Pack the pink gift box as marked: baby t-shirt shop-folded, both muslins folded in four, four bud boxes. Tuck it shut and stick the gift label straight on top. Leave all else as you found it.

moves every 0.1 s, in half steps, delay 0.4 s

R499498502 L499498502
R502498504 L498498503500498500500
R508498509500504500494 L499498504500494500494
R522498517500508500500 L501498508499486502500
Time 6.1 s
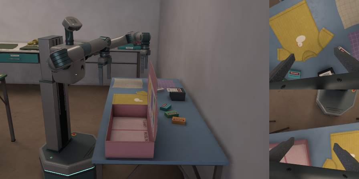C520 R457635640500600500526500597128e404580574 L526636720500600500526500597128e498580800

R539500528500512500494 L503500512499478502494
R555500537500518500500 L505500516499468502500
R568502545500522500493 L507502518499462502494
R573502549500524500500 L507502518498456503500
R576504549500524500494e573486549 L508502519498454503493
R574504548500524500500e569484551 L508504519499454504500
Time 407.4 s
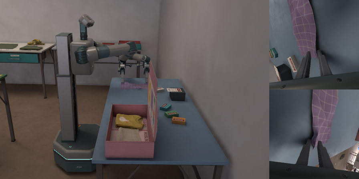C520 R479690794505572431504431428022e497599769 L538689800504572431495569572022e476641907

R496484528514500501504 L496484525514500501504
R498478519518500499500 L498474516519500502500e518458496
R499470512520500500504 L498466509522500502500
R497466508522500502500 L498460506522500502500
R498464506522500502503 L498460503522500502504
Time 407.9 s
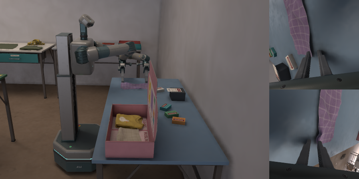C520 R479689802504573432504432427022e494600774 L538689808504573432495568573022e472640911

R498464506522500502500 L499458504520500500500
R496464505522500502505 L498460503523500500505
R496464502524500501500 L497460500524500501500
R497466498526500502504 L498460496527500501504
R499468492527500501500 L499464489529500502500
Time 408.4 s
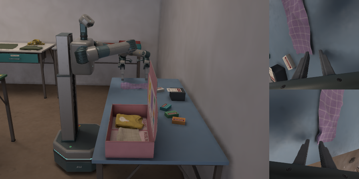C520 R479683805504582443505443418030e496593768 L538682810503582443494557582030e476630910

R499470484526500502504 L498466486527500501504
R499472482524500501500 L499470479526500502500
R499474479524500501503 L498472476524500501503
R498476476523500503500 L499474472524500501500
R499478472522500502500 L499474472522500502503
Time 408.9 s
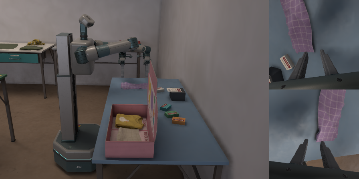C520 R479676806503591458506458409039e500587757 L538675811503591458494542590039e482621904

R501480473519500502500 L499478472520502500500
R500484474517500501503 L500480474517500501500
R499488482 L500486480513500500500
R498492486509500502500 L498490486510500500500
hold
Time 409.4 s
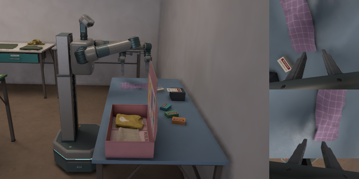C520 R479671802502597474506474404046e503583741 L538669806501597474493526596049e490612894

L498498496
L498498499500500500500
hold
hold
R498496493501498498500 L497498500500496500500
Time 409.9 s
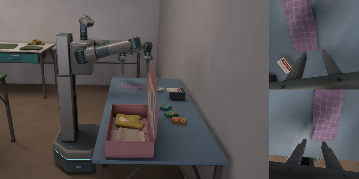C520 R479669798501599483506483402049e504583731 L538667802501599483494517598049e494608886

R501496486501492498504 L498500503502492501504
R502492474501484498500 L497502508502484504500
R505492464502474497503 L494502511501476506503
R510492455504468495500 L491502515501468508500
R513494447505462496503 L487502517501464511503
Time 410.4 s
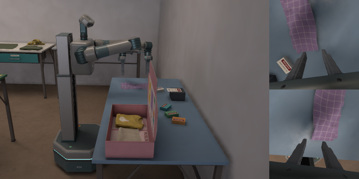C520 R479669798501599483506483402049e504583731 L538667802501599483493517598049e494608886

R517496445506458495500 L481500518501462511500
R522498446506456495500 L477500517502460514503e492498517
R525500448508456493500 L473500515499460514500e491500518
R528500451506456495505 L472500514498460516500
R528504454506458495500 L470502512498460516500
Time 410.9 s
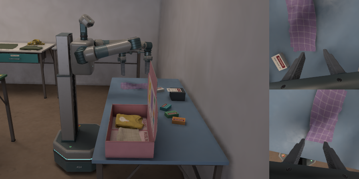C520 R481668791506599486523485404059e504582722 L537668805499599484476515596059e493608888

R530502458508458496503 L468500508496460515505
R532502462508458496500 L465502506496460515500
R534502466510456497503 L464502505495460514503
R536502470510456497500 L462502503493458515500
R537504475510456497500 L463504502492458514500
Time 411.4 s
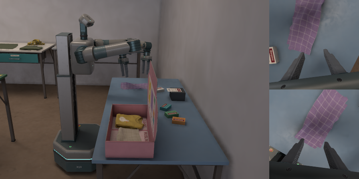C520 R487668780513599494552488415064e504584705 L532668808494598482448512585062e491608892

R536506480510458497500 L462504496492458514500
R538508484510458497505 L461506492491460515505
R537508488510458500500 L460508489489460514500
R536508493510458500503 L463510486487460513503e481516528
R535510497510458500500e483528459 L465510483489460511500
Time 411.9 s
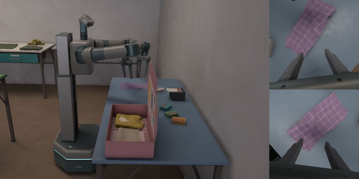C520 R494669773515599505575492435070e500588688 L525669809490597476425508565070e487610898

R534512501510458500503e486522466 L465510480487460510503
R532514505509458502500e492524478 L467512477487458510500
R529516508509458502506 L467516474485458509506
R527518514508456503500 L470520470487458507500
R525522520509458502506 L473522469488458506506
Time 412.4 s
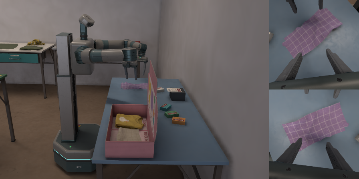C520 R502671771512598517591496460078e496595676 L518671807490593466408504540078e483613904

R520526523506460502500 L477526467491462505500
R516530522506466502500 L480528470492466504503
R508526519504474501500 L487524475493474502500
R505522514503482500500 L490520480494482501500
L496512489
